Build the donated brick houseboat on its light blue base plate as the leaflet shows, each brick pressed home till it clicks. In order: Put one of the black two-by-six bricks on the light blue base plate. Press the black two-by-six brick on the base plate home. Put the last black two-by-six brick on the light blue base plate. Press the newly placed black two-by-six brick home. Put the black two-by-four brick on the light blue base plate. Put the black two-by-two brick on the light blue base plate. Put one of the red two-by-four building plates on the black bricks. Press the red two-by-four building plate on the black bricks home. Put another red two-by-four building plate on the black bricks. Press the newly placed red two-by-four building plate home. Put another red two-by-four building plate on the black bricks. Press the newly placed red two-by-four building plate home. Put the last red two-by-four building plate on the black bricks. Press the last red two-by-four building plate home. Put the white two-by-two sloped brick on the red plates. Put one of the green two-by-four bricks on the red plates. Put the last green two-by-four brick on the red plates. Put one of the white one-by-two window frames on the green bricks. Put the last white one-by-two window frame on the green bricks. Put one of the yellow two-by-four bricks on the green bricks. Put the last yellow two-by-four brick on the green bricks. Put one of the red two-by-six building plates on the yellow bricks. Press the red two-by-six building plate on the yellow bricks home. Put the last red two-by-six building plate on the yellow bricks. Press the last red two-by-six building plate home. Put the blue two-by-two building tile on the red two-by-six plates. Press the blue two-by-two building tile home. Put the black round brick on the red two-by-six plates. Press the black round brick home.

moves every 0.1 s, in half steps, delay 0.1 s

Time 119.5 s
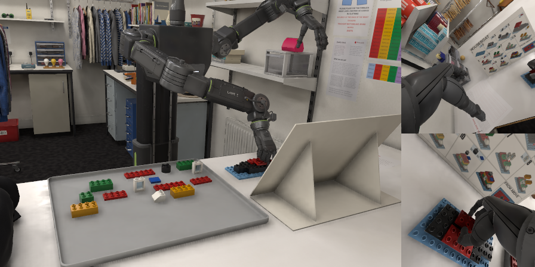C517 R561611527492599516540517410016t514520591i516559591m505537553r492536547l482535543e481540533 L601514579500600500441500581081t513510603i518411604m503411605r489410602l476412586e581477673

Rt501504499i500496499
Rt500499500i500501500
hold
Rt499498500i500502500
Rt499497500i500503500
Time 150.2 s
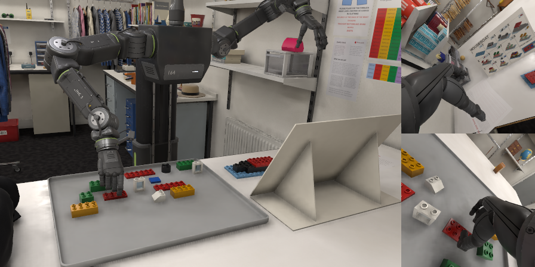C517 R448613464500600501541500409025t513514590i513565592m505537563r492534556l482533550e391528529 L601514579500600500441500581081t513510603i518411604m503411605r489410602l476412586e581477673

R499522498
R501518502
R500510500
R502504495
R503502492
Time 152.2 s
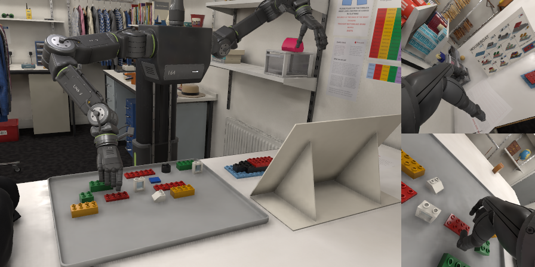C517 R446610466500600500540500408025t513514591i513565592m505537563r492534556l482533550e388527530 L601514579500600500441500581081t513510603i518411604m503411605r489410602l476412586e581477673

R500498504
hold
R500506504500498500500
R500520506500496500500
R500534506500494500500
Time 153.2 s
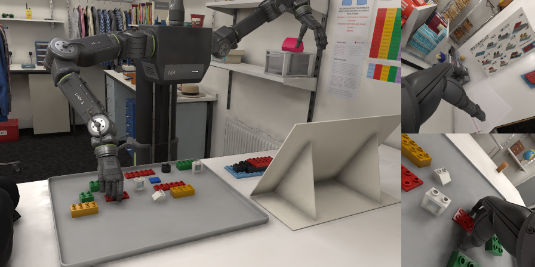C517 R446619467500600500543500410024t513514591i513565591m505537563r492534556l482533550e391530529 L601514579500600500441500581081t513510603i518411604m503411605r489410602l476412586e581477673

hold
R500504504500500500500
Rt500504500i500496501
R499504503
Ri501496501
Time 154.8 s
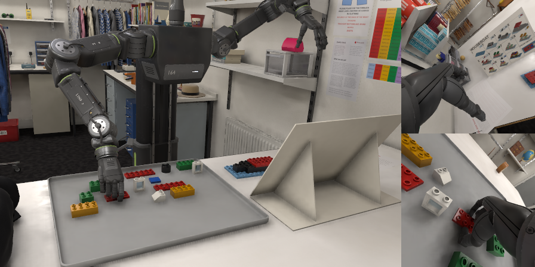C517 R446619467500600500543500410016t514519590i516559591m505537557r492534551l483533546e392530528 L601514579500600500441500581081t513510603i518411604m503411605r489410602l476412586e581477673

R499504503i501484493m500500498r500500498l500500498
Rm500500498r500500498
R499498503
R496490501
R496474501m500501498r500501499l500501499
R498454501
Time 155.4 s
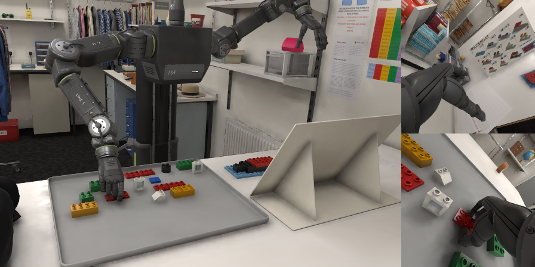C517 R447619467500600500543500410016t514519591i514559591m505537554r492533549l482533544e391530529 L601514579500600500441500581081t513510603i518411604m503411605r489410602l476412586e581477673

R507434508500494500500
R521418516500484500500
R545422528500472500500r499501499l500501499
R572440543500462500500
R593464554500456500500e516488485
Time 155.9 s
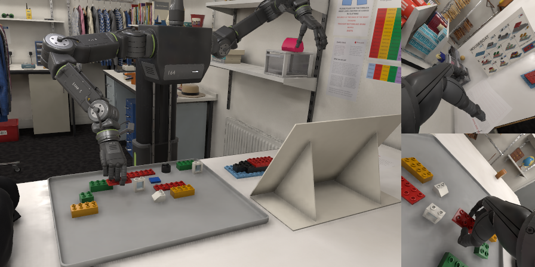C517 R449606469500600500549500413017t514519591i514559591m505538552r492534548l482534543e387526531 L601513579500600500441500581081t513510603i518411604m503411605r489410602l476412586e581477673

R605482563500452500500e531492475
R608490564500452500500
R609496566502452499500r500501499
R609496566502454499500
R609498566501454497500
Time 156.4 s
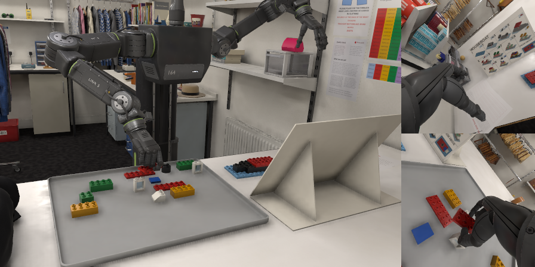C517 R470601481499600500575500434017t514519591i514559591m505538552r491535547l482535543e393525527 L601514579500600500441500581081t513510603i518411604m503411605r489410602l476412586e581477673

R609496566499454498500e567500464
R609496566499452498500e574496463
R609496566500452500500e583496464
R607498566500452500500e586498467
R609496566502454499500e594500471
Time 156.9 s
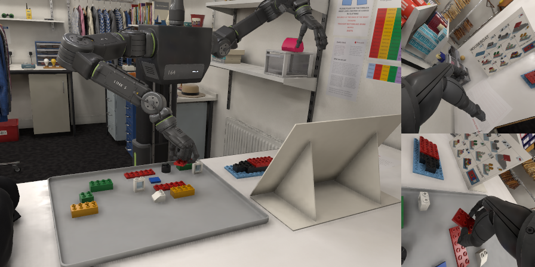C517 R494601495500600500593500464017t514519591i514559591m505538552r491536547l482535543e407525520 L601514579500600500441500581081t513510603i518411604m503411605r489410602l476412586e581477673

R609498566502454499500e595500474 Le501504497
R609496566502454499500e597506480
R606498565499454498500e599510486
R606496565499454498500e600514492
R607496566499454498500e606518498
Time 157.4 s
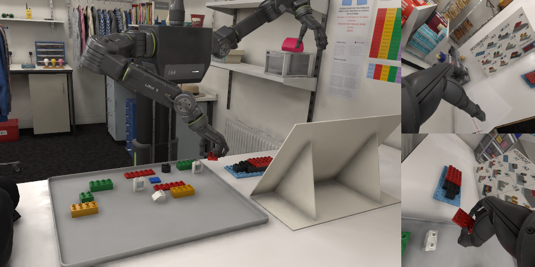C517 R517601508499600500600501497017t514519591i514559591m505538552r491536547l482535543e427525515 L601514579500600500441500581081t513510603i518411604m503411605r489410602l476412586e581478673

R606498565499454498500e605526505
R603502561499454498500e608536513
R592510555499458498500e597540519
R575520546499464498500
R551528534499474498500
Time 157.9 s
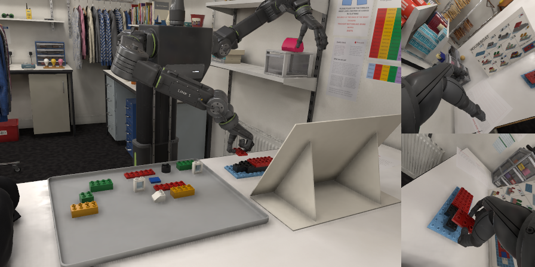C517 R539601521500600500595500531017t514519591i514559591m505538552r491536547l482535543e449530516 L601514579500600500441500581081t513510603i518411604m503411605r489410602l476412586e581478673

R527530520499484498500
R508526510500492500500
hold
hold
R496500500499500498500
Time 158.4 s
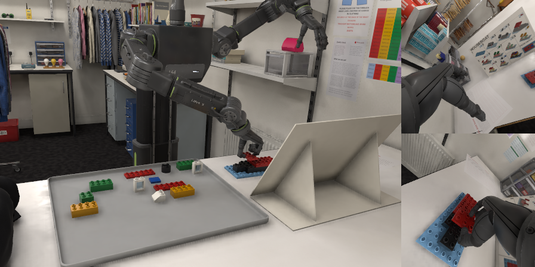C517 R547607526500600500590500543017t514519591i514559591m505538552r491536547l482535543e457537519 L601514579500600500441500581081t513510603i518411604m503411605r489410602l476412586e581478673

hold
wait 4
R496498500
hold
hold
hold
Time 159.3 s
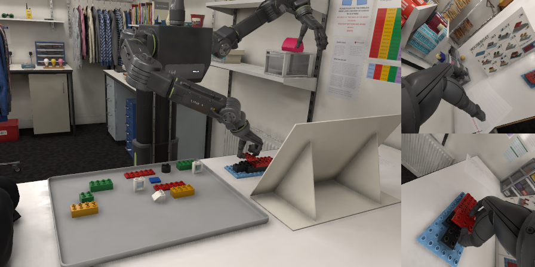C517 R546607526500600500590500543017t514519591i514559591m505538552r491536547l482535543e457537519 L601514579500600500441500581081t513510603i518411604m503411605r489410602l476412586e581478673

R496500501
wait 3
R493504503505504492500
R489510504508508482500
R487516505511508479500
R489518504508508482500
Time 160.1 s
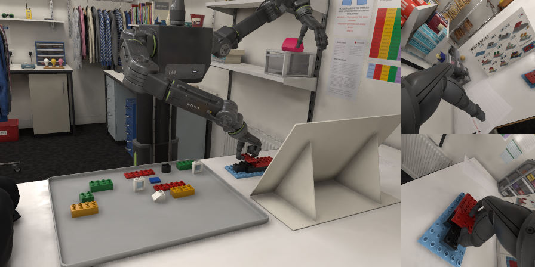C517 R546608526506600503591494540017t514519591i514559591m505538552r491536547l482535543e454539519 L601514579500600500441500581081t513510603i518411604m503411605r489410602l476412586e581478673

R493518503506504489500
R496514501
R499508503501500497500
Rt500513495i502488495
Rt500505499i501495499
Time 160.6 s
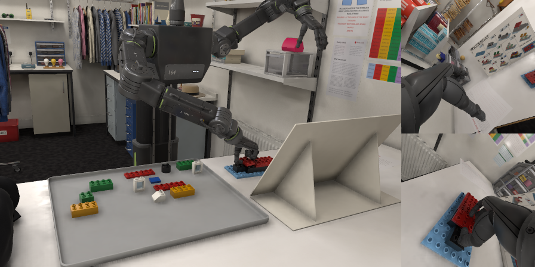C517 R545611526512599506592486538017t514519591i514559591m505538552r491536547l482535543e450544520 L601514579500600500441500581081t513510603i518411604m503411605r489410602l476412586e581478673

R496498501t500499500i500501500
Rt500498500
Rt500497500i500502500
Rt500497500i500503500
Rt500496500i499505500
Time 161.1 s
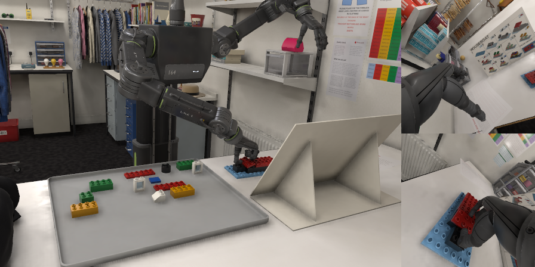C517 R545611526513599506592486538020t514517591i514560591m505538552r491536547l482535543e450544520 L601514579500600500441500581081t513510603i518411604m503411605r489410602l476412586e581478673

Rt500498500m500499504r500498502l501498502
Rm500500505r500498505l500498505
Rm500500505r500499504l500499503
Rm500500505r500500506l500500502
Rm500499504r500500504l500500501
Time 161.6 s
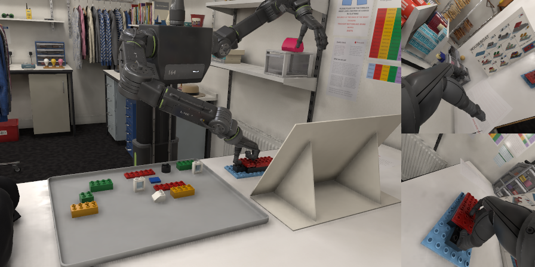C517 R545611526513599506592486538024t514514591i513565591m505538558r492534551l482533546e450544520 L601514579500600500441500581081t513510603i518411604m503411605r489410602l476412586e581478673

Rm500499504
Rl500500501
Rr500500501l501500501
Rl501500501
Rl500500501
R498492501l500500502
R498486501499500503500
R497482503492500514500
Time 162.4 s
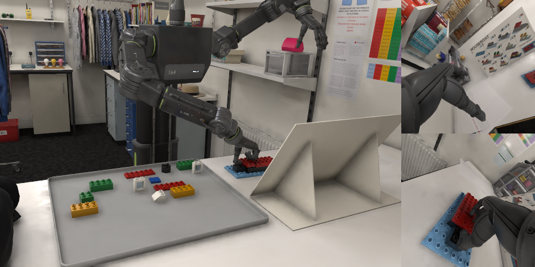C517 R545611526513599506592486538024t514514591i513565591m505536562r492534555l482533549e450544520 L601514579500600500441500581081t513510603i518411604m503411605r489410602l476412586e581478673

R497484503488500526500t500503499i500497500e538446494
R495488504490500525500t500505499i500495500
R496492501493506515500t500504500
R494496500497530508500i500495500
R494498500499558503500t500501500i500495500e502456493
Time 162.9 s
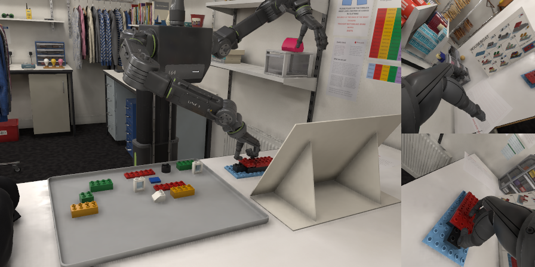C517 R545609526500600501593500538018t514518590i514560591m505536562r492534556l482533550e455536518 L601514579500600500441500581081t513510603i518411604m503411605r489410602l476412586e581478673

R494500502500578500500t500502500e492482495
R496500506500596500500t500503500i500498500e479532502
R500498504499614498500t501504500
R499496498497628497500t501502499i501497499m500500499e505570518
R500494496496634495500t501500500i500500501m499500500e535552523
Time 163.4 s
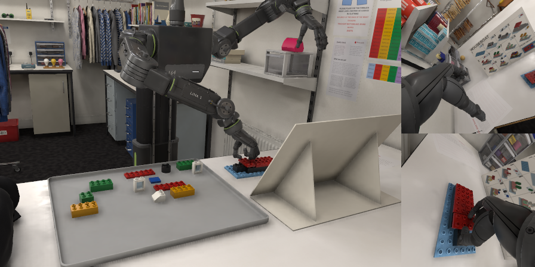C517 R544609527497600501599503483012t514522591i514556591m505536562r492534556l482533550e453536518 L601514579500600500441500581081t513510603i518411604m503411605r489410602l476412586e581478673

R501496497497636497500t500501499i500498499e563536530
R500496500497630499500t500501500i500501500e585508532
R499498503498596501500i500501500e572496526
R496498501496554501500
hold
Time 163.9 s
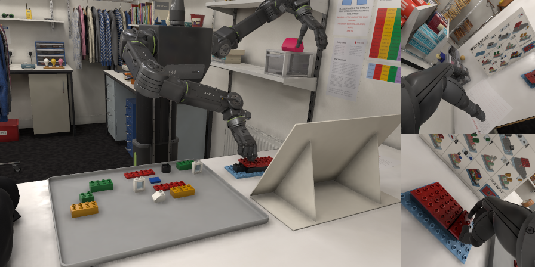C517 R544609527500600501546501411010t515523590i515555591m505536562r492534556l482533550e464542523 L601514579500600500441500581081t513510603i518411604m503411605r489410602l476412586e581478673

R494500500
R496498501500500500500
R496498501
hold
hold
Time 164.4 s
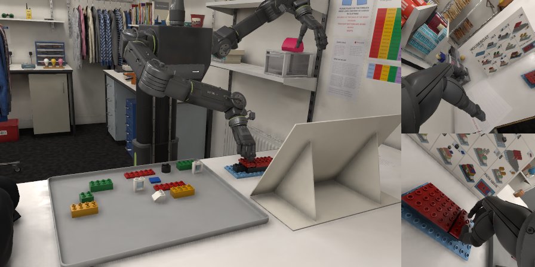C517 R544608526500600500538500407010t515523590i515556592m505536562r492534556l482533550e466542524 L601514579500600500441500581081t513510603i518411604m503411605r489410602l476412586e581478673

hold
hold
hold
hold
hold
hold
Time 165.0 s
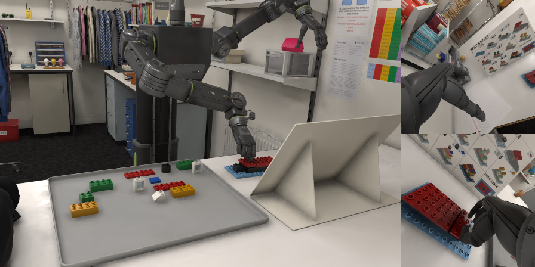C517 R544608526500600500538500408010t515523590i515556592m505536562r492534556l482533550e466542524 L601514579500600500441500581081t513510603i518411604m503411605r489410602l476412586e581478673

R501506502e507494502
R501510502e514490503
R501512502e514488503
R500510500e511488502
R503506501e514488503
R504502505e517486504
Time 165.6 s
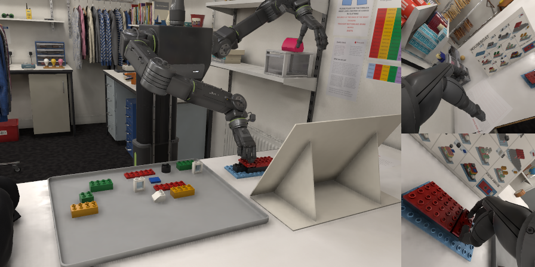C517 R545610527500600500538500408010t515523590i515556592m505536562r492534556l482533550e468540524 L601514579500600500441500581081t513510603i518411604m503411605r489410602l476412586e581478673

R503498507e514486503
R499498509e511486502
R497500503e509488501
R499498496t500499501e504494500
R499498492e503498501
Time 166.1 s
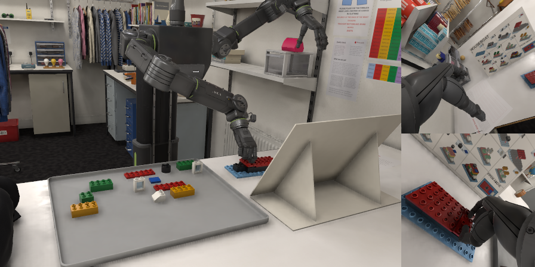C517 R546611528500600500538500408010t514524590i515556592m505536562r492534556l482533550e470537525 L601514579500600500441500581081t513510603i518411604m503411605r489410602l476412586e581478673

R501500491
R498510494
R496518500
R494524502i499501500
R494528502i499501501
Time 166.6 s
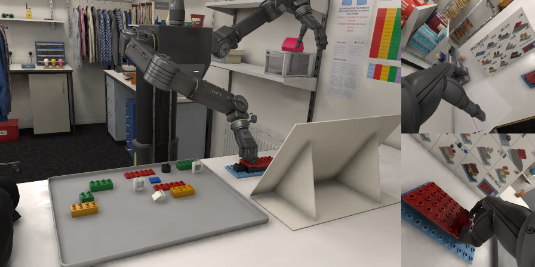C517 R546611526500600500538500408010t514523591i515555591m505536562r492534556l482533550e470537525 L601513579500600500441500581081t513510603i518411604m503411605r489410602l476412586e581477673

R496528501
R496528500
R496530500
Ri499501502
hold
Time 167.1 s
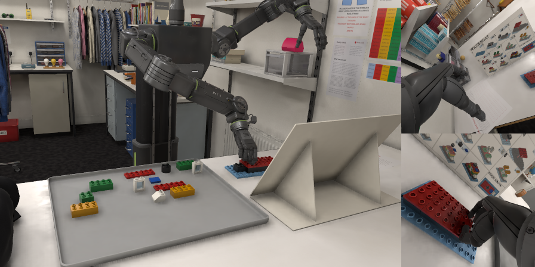C517 R546612527500600500538500407010t514524589i515555591m505536562r492534556l482533550e471538525 L601513580500600500441500581081t513510603i518411604m503411605r489410602l476412586e581477673

hold
hold
R496514500t501498503i499501503
R498500501t501495503i499504503
R498488501
R496480501t500494502e500484496
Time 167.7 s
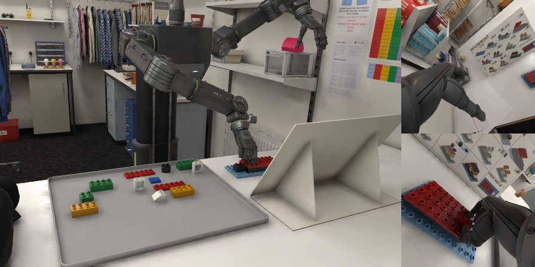C517 R546612527500600500538500407011t515523591i514555592m505536562r492534556l482533550e471538525 L601514579500600500441500581081t513510603i518411604m503411605r489410602l476412586e581477673

R497472503i499505501e502474495
R495468504e504466494
R495470504t500501499i500500499m501500500e505468496
R496474501t500502498i501498498e506472498
R497482499e506480500
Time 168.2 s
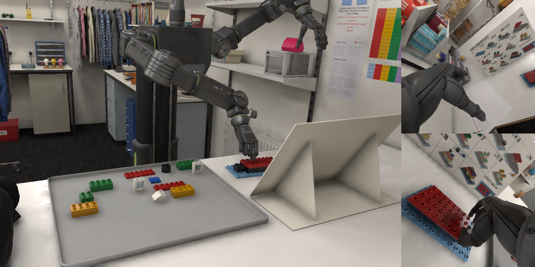C517 R546607527500600500538500408017t514519592i514560593m505536562r492534556l482533550e471533524 L601513579500600500441500581081t513510603i518411604m503411605r489410602l476412586e581478673

R497492499t500502499
Ri500499500
hold
hold
hold
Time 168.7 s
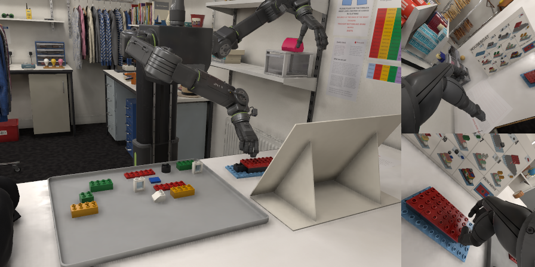C517 R546605527500600500538500408014t514521590i514558591m505536562r492534556l482533550e471531524 L601514579500600500441500581081t513510603i518411604m503411605r489410602l476412586e581478673

Rt500498504i500503505m500500504
Rt500490511i500513512m499504519
Rt501478514i501524513m498524537
Rt499474509i505525507m499544536
Rt499480502i505513501m500547521
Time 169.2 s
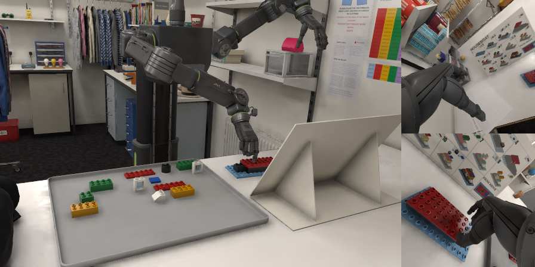C517 R546605527500600500538500408045t515505604i514578606m503548593r492534556l482533550e471531524 L601514579500600500441500581081t513510603i518411604m503411605r489410602l476412586e581478673

Rt498490499i504507499m502529505
Rt499495499i502503499m502514500
hold
Rm500503500
hold
R493492498t500509501i500496500m500494500e499490498
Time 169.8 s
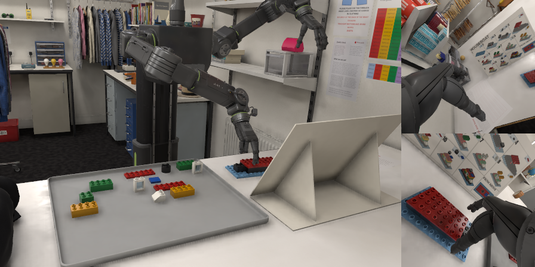C517 R546605527500600500538500408081t513490603i520586605m506589605r492534556l482533550e471531524 L601514579500600500441500581081t513510603i518411604m503411605r489410602l476412586e581478673

R488480492t500515501i500490500m500488500e498470494
R471472479t500515501i500491500m500488500e484458487
R448472460t500512500m500488500e457460476
R423478439t499506500i500493499m500488500e425468466
R404488423t499506500i500491499m500495500e405476464
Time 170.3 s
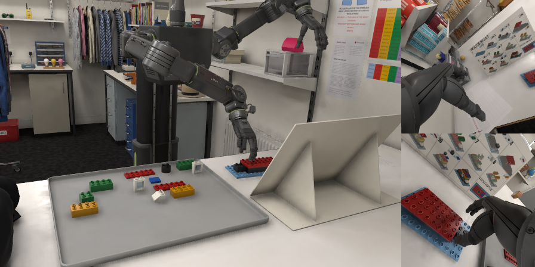C517 R543602524500600500538500408057t513506605i519576606m505576605r492534556l482533550e468525522 L602514579500600500441500581081t513510603i518411604m503411605r489410602l476412586e581478673

R393494415t500504500i500497500m500495500e391488467
R387500410500502500500t501500500i501500500m500499500
R386500409t501506499i500497500m500496499r500500499
R386504409t500501500i500498500m500499500r501500500
R388502408t500504500i500498500m500497500r500500499
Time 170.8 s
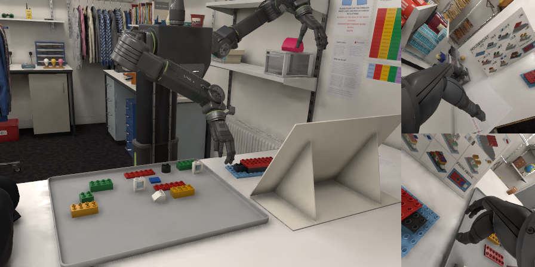C517 R521600506500600500538500407044t513512604i520569605m505568605r492534555l482533550e445522515 L601514579500600500441500581081t513510603i518411604m503411605r489410602l476412586e581477673

R389502410t499498500i500499500m500500501r500500501e398492502
R389502410e404486507
R387502410m500501500
R389504412
R393506415
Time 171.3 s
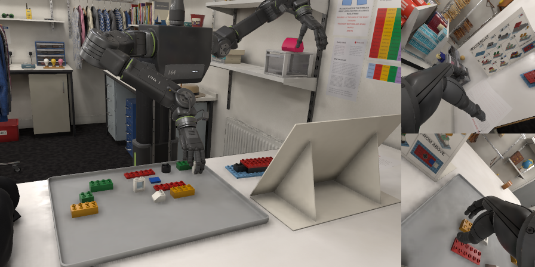C517 R498601486500600500538500407042t512512604i520567605m505566606r492534556l482533550e422520515 L601514579500600500441500581081t513510603i518411604m503411605r489410602l476412586e581478673

R404510423
R419518434
R439524453500502500500
R461528472
R480522486
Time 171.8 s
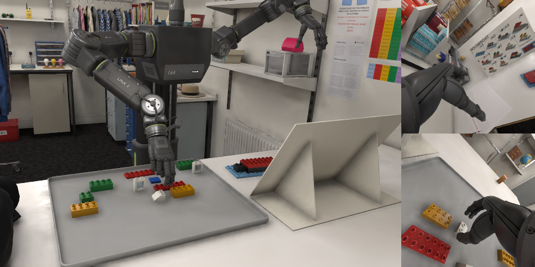C517 R479604470500600500537500407042t512512604i520567605m505567605r492534556l482533550e410522518 L601513579500600500441500581081t513510603i518411604m503411605r489410602l476412586e581478673

R492514497
hold
R499500503
hold
hold
hold
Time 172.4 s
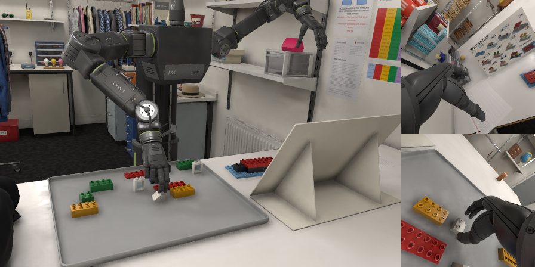C517 R477607468500600500537500407042t512512604i520567605m505567605r492534556l482533550e410523518 L601514579500600500441500581081t513510603i518411604m503411605r489410602l476412586e581478673

hold
R501498502
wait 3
R501508502
R503518501
R503526501
R501528502
R499524503
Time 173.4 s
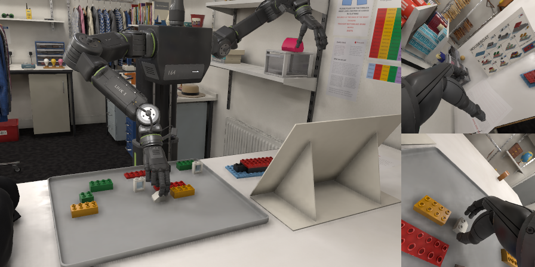C517 R477610468500600500537500407042t512512604i520567605m505567605r492534556l482533550e411524518 L601514579500600500441500581081t513510603i518411604m503411605r489410602l476412586e581478673

R499518503
hold
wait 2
Rt500503500i500497500m500497500
Rt500505500i500495500m500495500
Ri500495500m500495500
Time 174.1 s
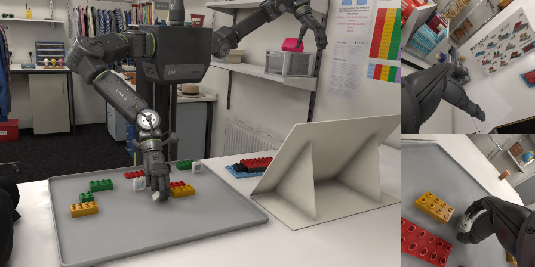C517 R477613468500600500537500407041t512512604i520566605m505566605r492534556l482533550e412526518 L601514579500600500441500581081t513510603i518411604m503411605r489410602l476412586e581478673

Rt500504500i500495500m500495500
Rt500504500i500495500m500495500
Ri500495500m500495500
Rt500499500i500497500m500497500
Rt501510498i500495499m500496498r500500499l500500499
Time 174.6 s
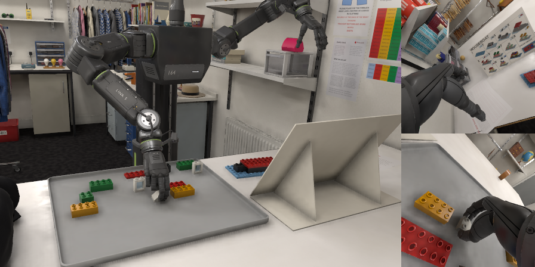C517 R477613468500600500537500407029t512517605i520558606m505558606r492534556l482533550e412526518 L601514579500600500441500581081t513510603i518411604m503411605r489410602l476412586e581478673

Rt502523494i499491497m500491496r500500497l500500498
Rt503531490i498487496m499488495l501500498
Rt503529490i498487496r500500497l501500498
Rt503529490i498485496m499486495l501500498
Ri499484495r500500498
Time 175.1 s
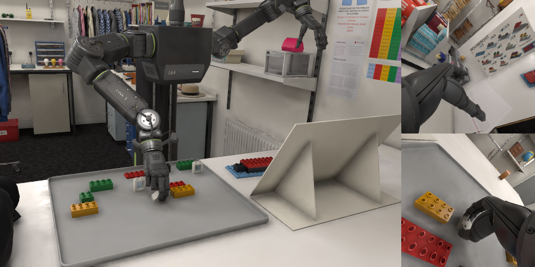C517 R477613468500600500537500407026t513519604i519558605m504558605r492534553l483533548e412526518 L601514579500600500441500581081t513510603i518411604m503411605r489410602l476412586e581478673

Rr500500498l500500498
hold
Rt503529489i498485495r500500498l500500498
R499496503
R499484503r500501498l500501498
R499470503
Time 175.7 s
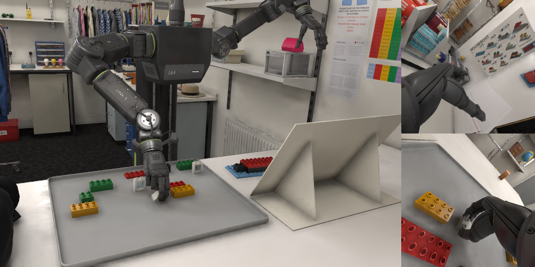C517 R477613468500600500537500407026t513519604i520557605m505558605r492533550l482533545e412526518 L601514579500600500441500581081t513510603i518411604m503411605r489410602l476412586e581478673

R505448509e490472502
R515434518e490466502
R541438540r499501499l500501499e507468495
R569452564
R589472582
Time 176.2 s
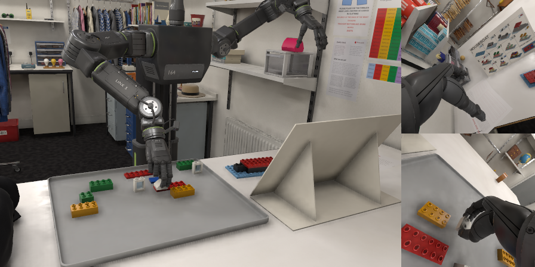C517 R479604470500600500537500407026t513519604i520557605m505558605r492535548l482534543e410521518 L601514579500600500441500581081t513510603i518411604m503411605r489410602l476412586e581478673

R597482587
R599490591
R599492591e582500484
R597494591e591502487
R597492591500498500500e602502491
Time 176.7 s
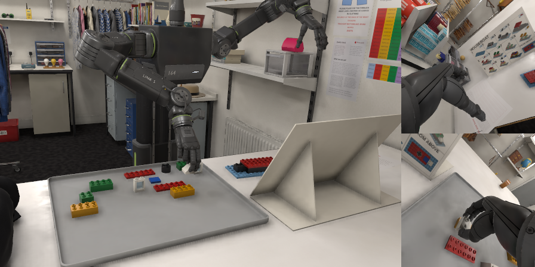C517 R499600488500600500537500407026t513519604i520557605m505558605r491535547l482535542e422521515 L601514579500600500441500581081t513510603i518411604m503411605r489410602l476412586e581478673

R597494591e599510496
R598494593e606512502
R597494591e611512509
R596494590e615506516
R592498585e618494523
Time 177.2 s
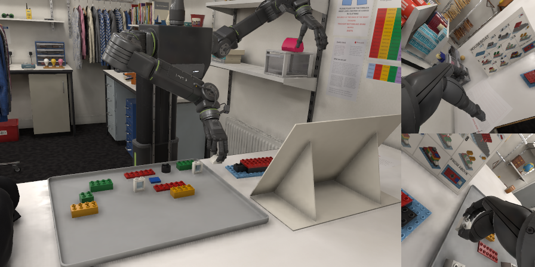C517 R520598507500600500537500407026t513519604i520557605m505558605r491535547l482535542e444522515 L601514579500600500441500581081t513510603i518411604m503411605r489410602l476412586e581477673

R584504579e609492529
R571512567e598490531
R554522552e578498530
R532528533e556506524
R515526516
